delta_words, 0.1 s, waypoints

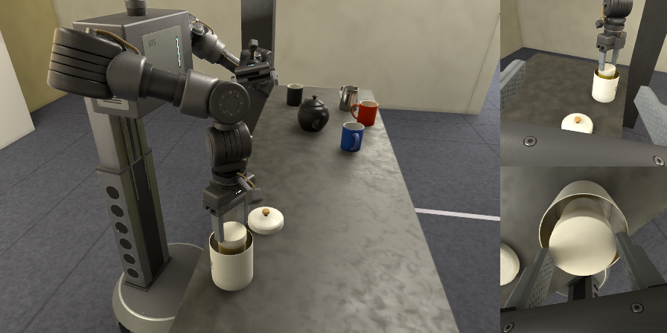R -43 501 582, 0 100 0, -65 0 -76, 62. L 17 317 1016, 10 7 -99, -98 17 -9, 110. Camera 651, 0 51 86, 100 0 0

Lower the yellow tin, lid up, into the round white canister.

R down 23 tipaway 0 close 13 L away 1 tipaway 0
